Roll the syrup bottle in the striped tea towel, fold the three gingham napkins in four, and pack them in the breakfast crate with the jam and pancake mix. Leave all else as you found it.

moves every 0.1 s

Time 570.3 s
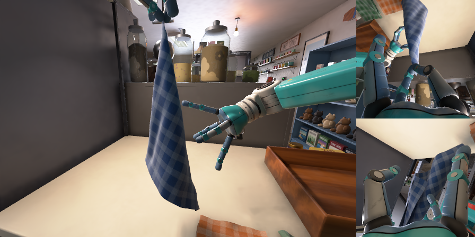C515 R516534335413547487498469405080t500453623i590500614m500546623r404500609e587486277 L495471321520591537407530478000t500499622i575500622m500492626r417500619e428399261 E514514

hold
hold
hold
hold
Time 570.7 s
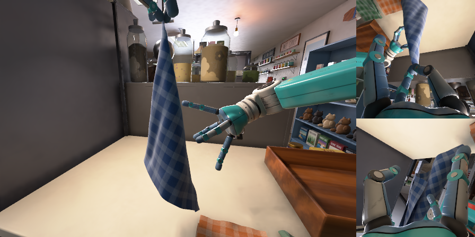C515 R516534335413547487498469405080t500453623i590500614m500546623r404500609e587486277 L495471321520591537407530478000t500499622i575500622m500492626r417500619e428399261 E514514

hold
hold
hold
hold
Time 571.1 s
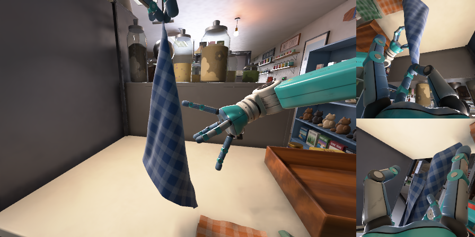C515 R516534335413547487498469405080t500453623i590500614m500546623r404500609e587486277 L495471321520591537407530478000t500499622i575500622m500492626r417500619e428399261 E514514

hold
hold
hold
hold
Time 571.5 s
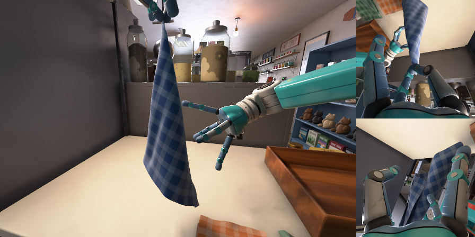C515 R516534335413547487498469405080t500453623i590500614m500546623r404500609e587486277 L495471321520591537407530478000t500499622i575500622m500492626r417500619e428399261 E514514

hold
hold
hold
hold
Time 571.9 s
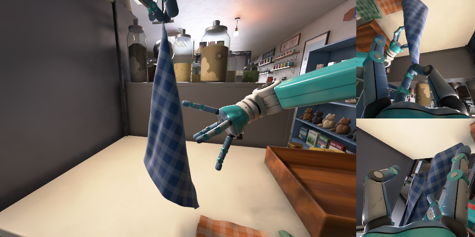C515 R516534335413547487498469405080t500453623i590500614m500546623r404500609e587486277 L495471321520591537407530478000t500499622i575500622m500492626r417500619e428399261 E514514

hold
hold
hold
R494500499
